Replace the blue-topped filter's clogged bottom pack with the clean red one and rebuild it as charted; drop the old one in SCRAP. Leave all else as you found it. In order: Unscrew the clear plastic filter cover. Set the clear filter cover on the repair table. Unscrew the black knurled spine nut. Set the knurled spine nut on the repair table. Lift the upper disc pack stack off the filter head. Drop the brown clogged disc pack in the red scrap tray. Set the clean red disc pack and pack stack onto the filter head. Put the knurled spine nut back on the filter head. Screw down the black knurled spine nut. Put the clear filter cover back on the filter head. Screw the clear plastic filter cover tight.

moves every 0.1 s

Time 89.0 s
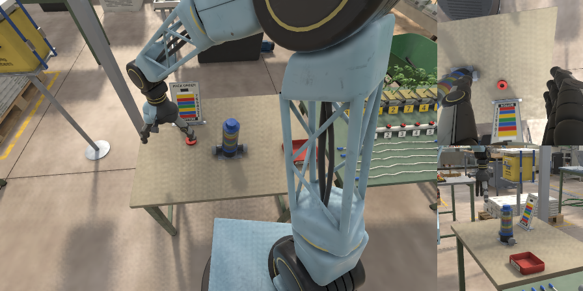C554 R452650372500600500400500507152t500408676i530590678m500590678r470590678e527516312

hold
R502498500500505500500t500503500i500497500m500497500r500497500
R503496501500513500500t500507500i500493500m500493500r500493500
R507494502500524500500t500510500i500490500m500490500r500490500
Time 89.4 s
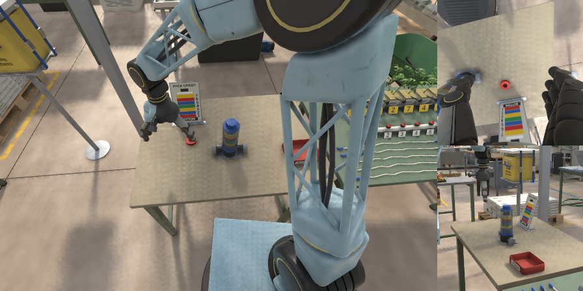C554 R453649372500600500402500521149t500413677i530585679m500585679r470585679e527515312

R512492503500534500500t500510499i500490499m500490499r500490499
R519491504500539500500t500509499i500490499m500490499r500490499
R525491505500540500500t500508500i500490500m500490500r500490500
R527491507500540500500t500507500i500489500m500489500r500489500
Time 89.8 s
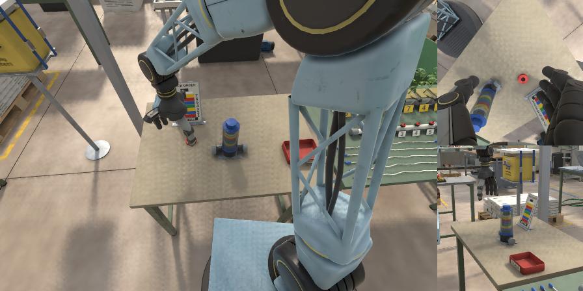C554 R462645374499600500431499572125t500423676i530572678m500572678r470572678e529512306

R529492508500540500500t500507500i500489500m500489500r500489500
R530493507500539500500t500507500i500489500m500489500r500489500
R530494507500539499500t500507499i500489500m500489500r500489500
R529494508500540499500t500508499i500495500m500495500r500495500
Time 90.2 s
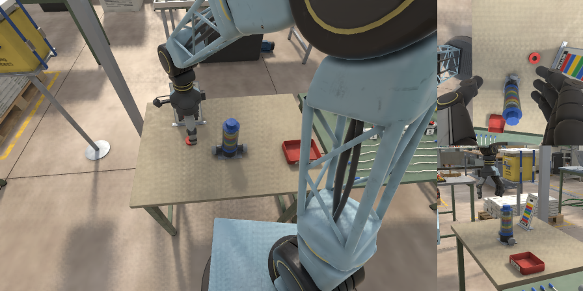C554 R475642378500600500485500599104t500431676i530558678m500558678r470558678e532510300

R529495508500540500500t500509499i500496500m500496500r500496500
R530495507500540500500t500510500i500498500m500498500r500498500
R530494507500540499500t500502501i500496500m500496500r500496500
R530495507500540499500t500512501i500491500m500491500r500491500
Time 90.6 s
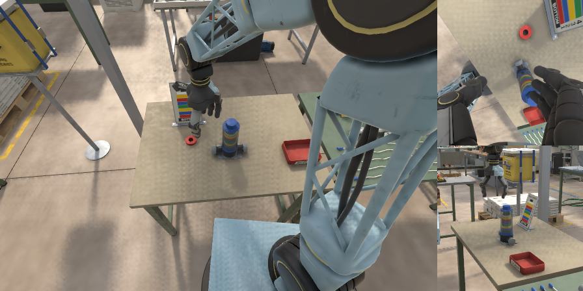C554 R488640381500600500545500589093t500439676i530555678m500555678r470555678e535508297

R530496507500540500500t500501500i500499500m500499500r500499500
R530495507500540500500
R530495508500539499500t500499499i500504500m500504500r500504500
R529497508500539499500
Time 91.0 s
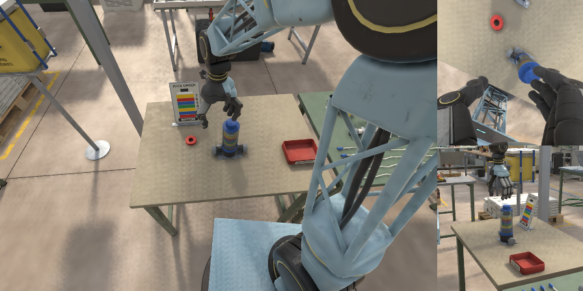C554 R501638384500600500588500547090t500442676i530555678m500555678r470555678e538507294

R528497507500540499500t500501500
R526497506500540499500
R523498506500540500500
R519499505501540500500
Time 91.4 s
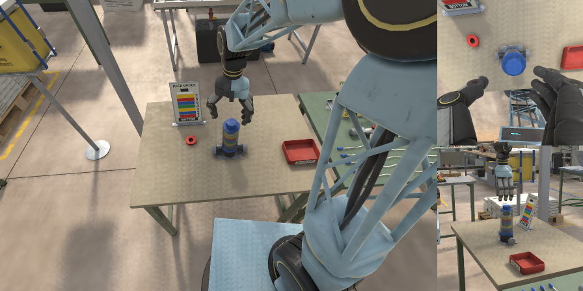C554 R512637387499600500599501487090t500442676i530555678m500555678r470555678e539507293

R516500504501540499500
R512500503500534499500
R508501502500526499500
R504501501500516500500
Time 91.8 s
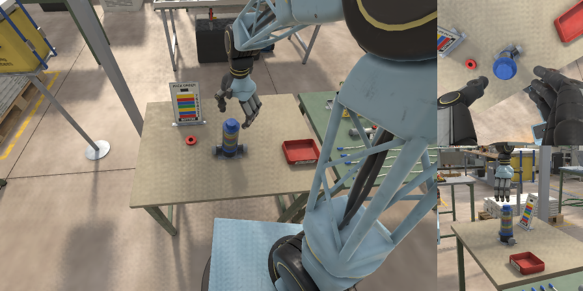C554 R517638388500600500583500444090t500442676i530555678m500555678r470555678e539507293

hold
hold
R500501500500500500500i500499500m500499500r500499500
R498506502500505499500t500501500
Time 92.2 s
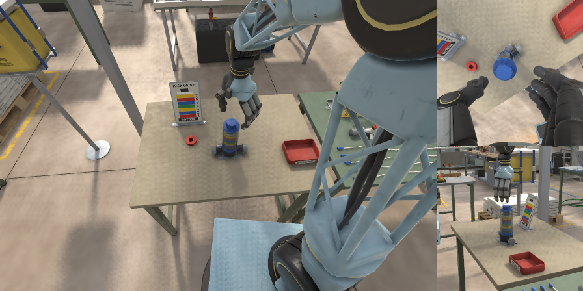C554 R517638388500600500580500441089t500442676i530555678m500555678r470555678e539507293

R497513505500510499500t500506500i500497500m500497500r500497500
R495523507500516500500t500501500i500499500m500499500r500499500
R495529508500521500500t500506500i500496500m500496500r500496500
R497531505500523500500t500499500i500500501m500500501r500500501
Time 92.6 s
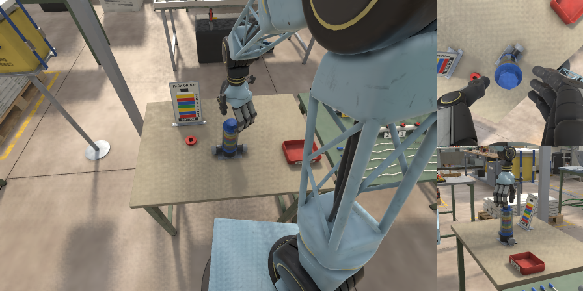C554 R515649391501600499562499421083t500446676i530552678m500552678r470552678e534509300

R498530502501523500500t500499500i500501500m500501500r500501500
R500524499501523500500i500501500m500501500r500501500
R501517500501522500500
R500510500501516500500
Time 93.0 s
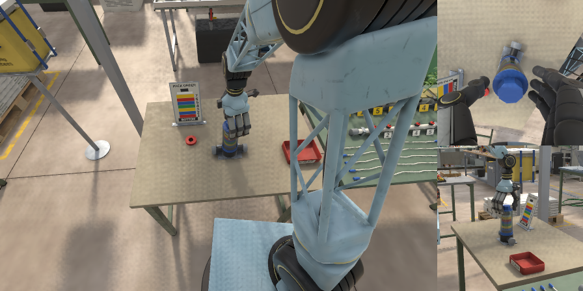C554 R514658392500600500532500405085t500445676i530553678m500553678r470553678e529512306

R500506499500510500500e490503501
R501503499500505500500e490502499
R500502500e493501499
Re496501500
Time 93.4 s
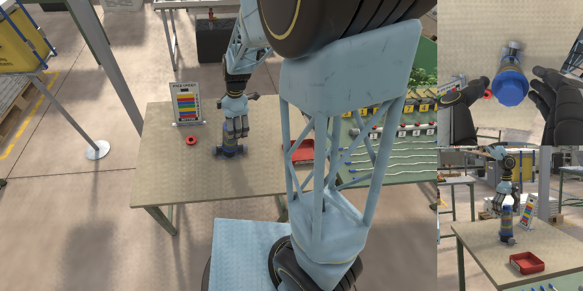C554 R515660391500600500526500403085t500445676i530553678m500553678r470553678e525513306

hold
hold
Rt500502500i500498500m500498500r500498500
Rt500505500i500495500m500495500r500495500e496501499
Rt500509500i500492500m500492500r500492500
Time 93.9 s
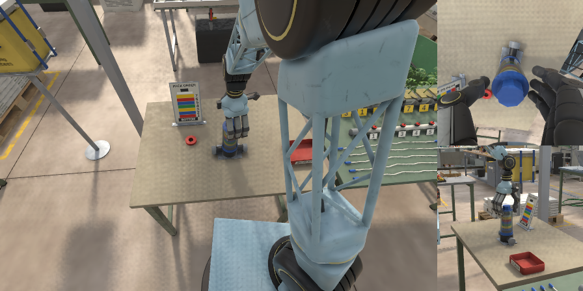C554 R515660391500600500526500404082t500446676i530552678m500552678r470552678e524514306

Rt500511500i500489500m500489500r500489500e494501499
Rt500512500i500488500m500488500r500488500
Rt500512500i500488500m500500499r500488500
Rt500499500i500488500m500501500r500488500
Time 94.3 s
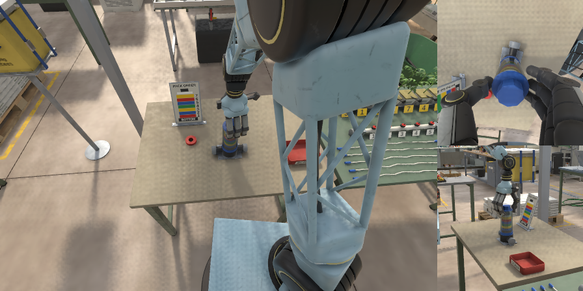C554 R515660392500600500526500404068t500454676i530539678m500546678r470539678e523514305

Rt500501500i500498500m500499500r500499500
Rt500509498i500499499m500493499r500497499
Rt500519496i500497498m500489499r500493498
Rt500525494i500492497m500487498r500489497
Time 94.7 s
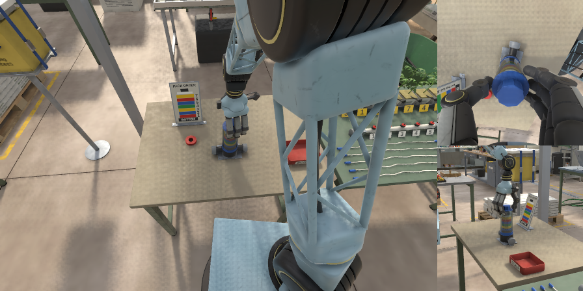C554 R515660391500600500526500404068t500455676i530534677m500546678r470538678e523514305

Rt500523495i500494499
Rt500524495i500495499m500486498r500488497
R500499499500497500500
R500499500500481500500t500523495r500488498
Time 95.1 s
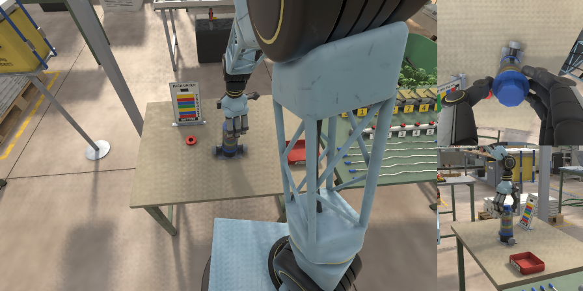C554 R515660392501600500528500404067t500456676i530531677m500546678r470538678e523514306

R500499500500464501500
R500499500500456501500
R500499500500454500500
R500499500500454500500
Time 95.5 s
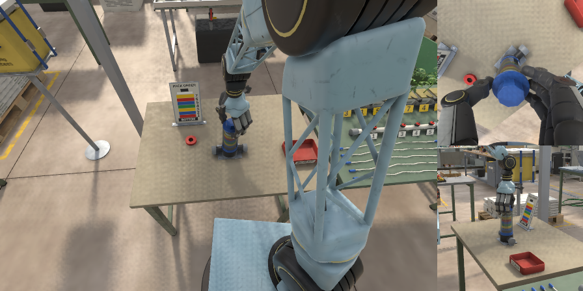C554 R514660392500600500577500436067t500456676i530531677m500546678r470538678e527513307

R500499500500454500500
R500499500499454500500
R500499500499454500500
R500499500500455501500
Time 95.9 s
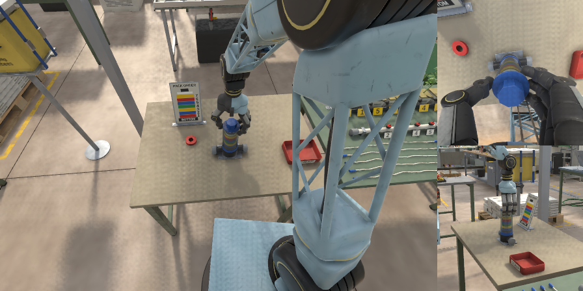C554 R513660392501600500600499500067t500456676i530531677m500546678r470538678e532513309

R501499500500455501500
R501499500500455500500
R500499500500455500500
R501499500499455500500
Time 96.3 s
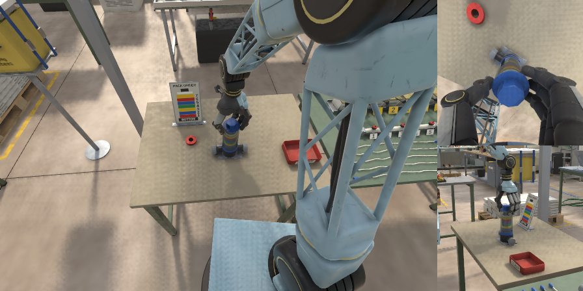C554 R513659392500600500578500563067t500456676i530531676m500546678r470538678e536513309

R501499500499455500500
R501499500500455501500
R501499500500455501500
R501499500500454500500
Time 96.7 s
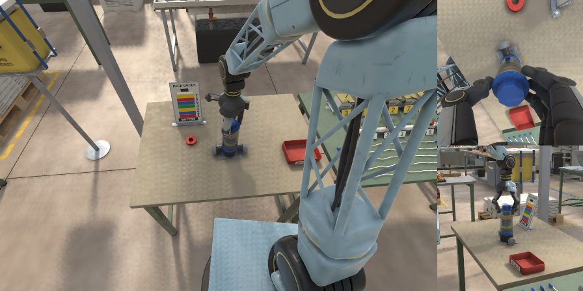C554 R513659391500600500521500598067t500456676i530531676m500546678r470538678e540512310

R501499501500454500500
R501499501499455500500
R501499501499455500500
R501499501500455500500
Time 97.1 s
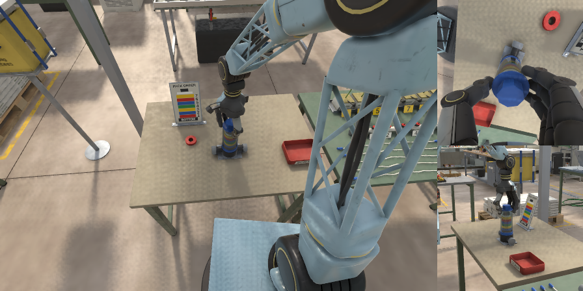C554 R513659390500600500454500589067t500455676i530530676m500545678r470538678e545512311

R501499501500455500500
R501499501499455500500
R501499501499455500500
R501499501499454500500
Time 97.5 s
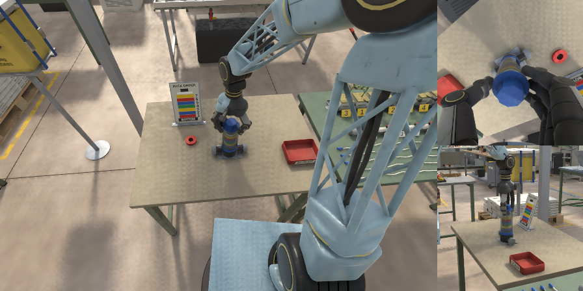C554 R513659390500600500408500540067t500456676i530531676m500546678r470538678e549512312

R501499501500454500500
R500499501500455500500
R500499501500455500500e515503506
R500499502500455500500
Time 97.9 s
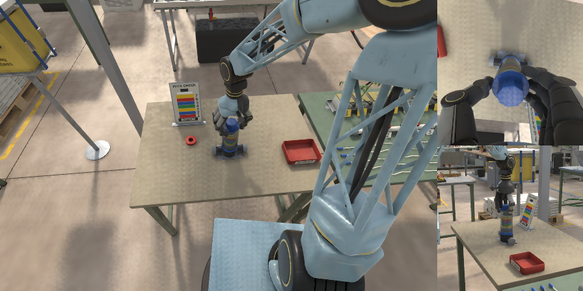C554 R514659390500600500404500473067t500456676i530531676m500545678r470538678e555513314

R500499501500455500500
R500499501500455499500
R500499501500455500500
R500499501500455500500
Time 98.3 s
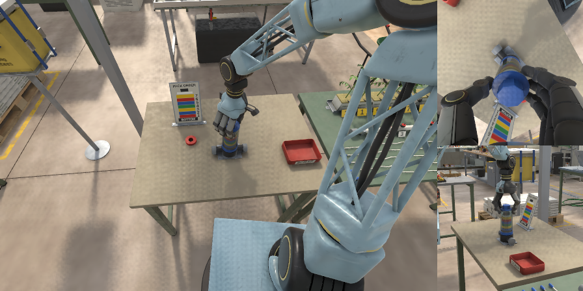C554 R515659391500600500442500419067t500456676i530531676m500546678r470538678e561515316

R500499501500454500500
R500499501500454500500
R500499501500453500500
R499499501500453500500
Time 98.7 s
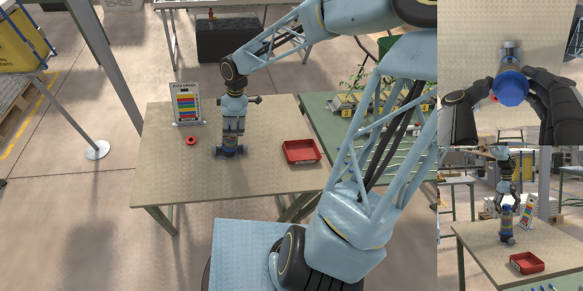C554 R515659391500600500509500400067t500456676i530531676m500546678r470538678e569517320

R499499501500455500500
R500499500500470500500
R500499499500488500500
hold
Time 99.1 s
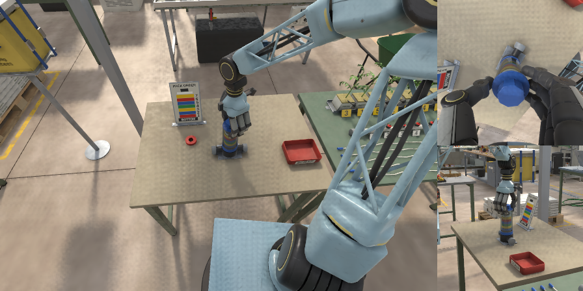C554 R514659392500600500552500414067t500456676i530531677m500546678r470538678e574519322

hold
Rt500514498i500498500m500491499r500493499
Rt500502500i500499500m500498500r500499500e506502502
Rt500499500i500501500m500501500r500501500
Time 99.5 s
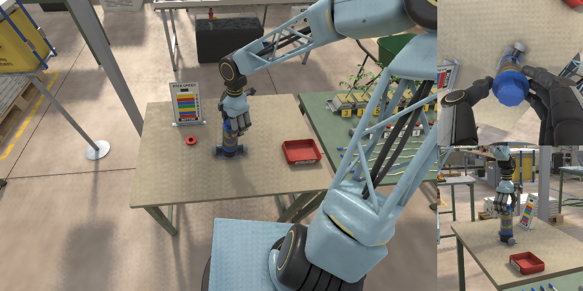C554 R514659392500600500552500414069t500454676i530531677m500546678r470538678e575520323

hold
R500500500500500500500t500500499i500502500m500501500r500501500
Rt500500499m500501500r500501500
Rt500497500i500505500m500505500r500505500
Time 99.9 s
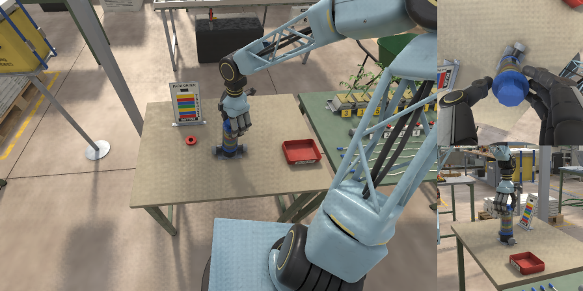C554 R514659392500600500552500414072t500453675i530533677m500548678r470540678e576520323

R500500499500503500500t500492500i500512501m500508500r500512500
R500500499500520500500t500491500i500516501r500513499
R500500500500538500500t500495501i500513501m500503500r500507500
R500499500500546500500t500499500i500508500
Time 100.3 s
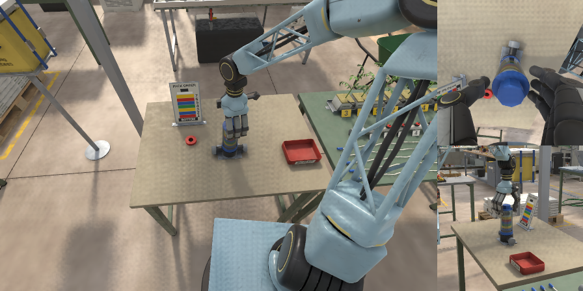C554 R514659392500600500516500401086t500445676i530548678m500554678r470551678e572518321

R500499500500547500500t500502500m500498500
R500500500500546500500t500502500i500502500m500497500
R499500500501546499500m500497500
R499500499501546499500
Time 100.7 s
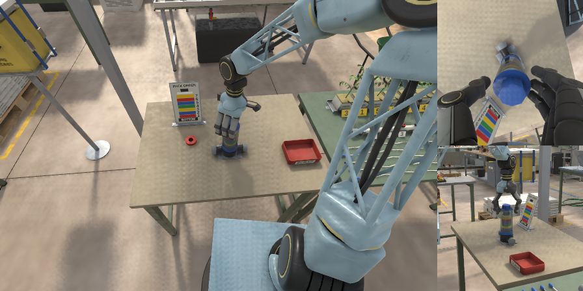C554 R514659392500600500447500415081t500447676i530550678m500552678r470551678e564516318

R499499499500545500500
R501499500500545500500m500499500
R501500500500545500500
R499500499500544500500
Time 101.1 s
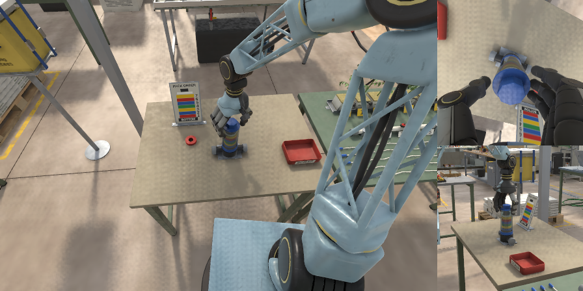C554 R514659391500600500405500468081t500447676i530550678m500551678r470551678e557514316

R499500500500544500500
R500500500500544500500
R500500500500544499500
R500499499500544499500
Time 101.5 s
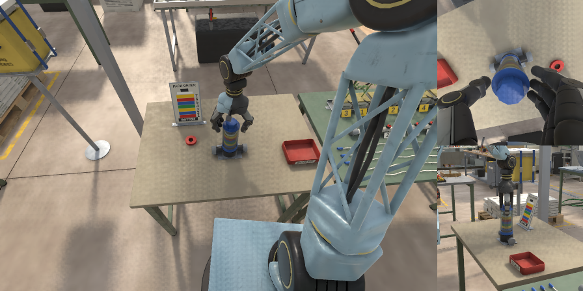C554 R514659391500600500406500535081t500447676i530550678m500551678r470551678e552513314

R500499500500544500500
R500500499501545500500
R500500500501545500500
R499500499500544500500
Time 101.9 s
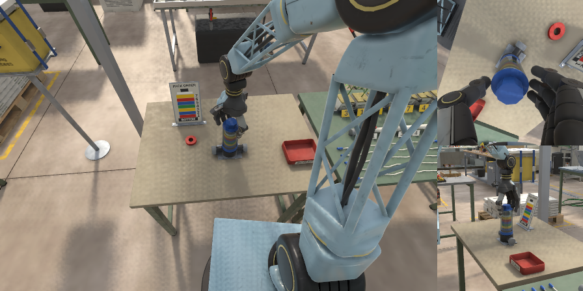C554 R514659391500600500449500586081t500447676i530550678m500551678r470551678e547512312

R500500500500544500500
R500500500500544500500
R500500500500544500500
R500500500500545499500
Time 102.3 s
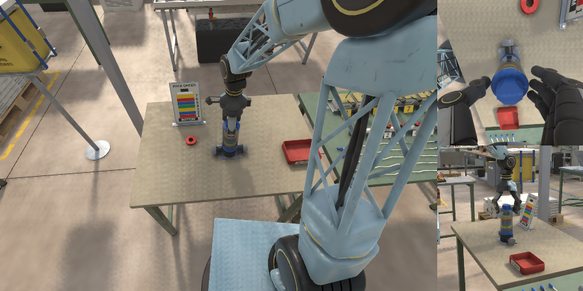C554 R514659391500600500515500599081t500447676i530550678m500551678r470551678e543512311

R500500500500545499500
R500500500500544500500
R500499500501544500500
R501499500501544500500
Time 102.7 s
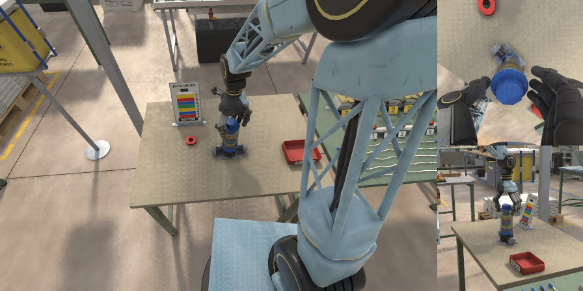C554 R513659391500600500574500567081t500447676i530550678m500551678r470551678e538512309

R500500499500544500500
R500500500500544500500
R500500500500545500500
R500500500500545499500
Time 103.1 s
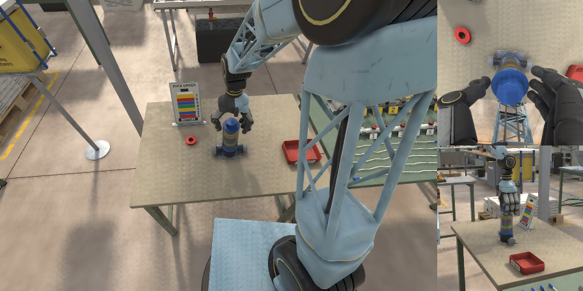C554 R514659391500600500600500505080t500447676i530550678m500551678r470551678e535512308

R500500500500544499500
R500500500501544500500
R500500500501544500500
R500500500500544500500
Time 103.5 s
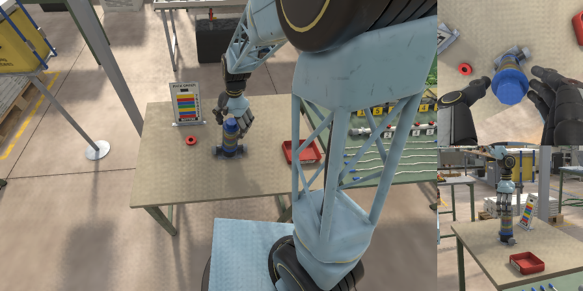C554 R514659391500600500581500441080t500447676i530550678m500551678r470551678e530513307

R500500500500544500500
R501500500500545499500
R501500500500543499500
R499500500500527500500
